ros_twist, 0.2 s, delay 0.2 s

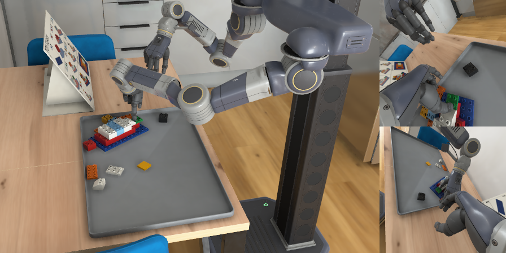R 382 -290 141, 0 0 -100, 70 71 0, 36, tips 15 21 124, 23 73 126, 6 72 126, -10 40 66, -21 39 60. L 485 -187 50, 0 1 -100, 34 94 1, 48, tips 14 -4 124, 15 -90 125, 6 -44 74, -10 -40 66, -22 -39 60. Base. Camera 663 1242 907, -21 -81 -54, -97 24 2

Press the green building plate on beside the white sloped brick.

right_twist: {linear: {x: 0.000, y: 0.000, z: 0.000}, angular: {x: 0.00, y: 0.00, z: 0.00}}
right_gripper: {position: 0.036}
right_thumb: {thumb_x: 0.000, thumb_y: 0.000, thumb_z: 0.000}
right_index: {index_x: 0.000, index_y: 0.000, index_z: 0.000}
right_middle: {middle_x: 0.000, middle_y: 0.000, middle_z: 0.000}
right_ring: {ring_x: 0.000, ring_y: 0.000, ring_z: 0.000}
right_little: {little_x: 0.000, little_y: 0.000, little_z: 0.000}
left_twist: {linear: {x: 0.001, y: -0.001, z: 0.065}, angular: {x: 0.00, y: 0.00, z: 0.00}}
left_gripper: {position: 0.042}
left_thumb: {thumb_x: 0.000, thumb_y: 0.000, thumb_z: 0.000}
left_index: {index_x: 0.000, index_y: 0.000, index_z: 0.000}
left_middle: {middle_x: 0.000, middle_y: 0.000, middle_z: 0.000}
left_ring: {ring_x: 0.000, ring_y: 0.000, ring_z: 0.000}
left_little: {little_x: 0.000, little_y: 0.000, little_z: 0.000}
cmd_vel: {linear: {x: 0.000, y: 0.000}, angular: {z: 0.00}}
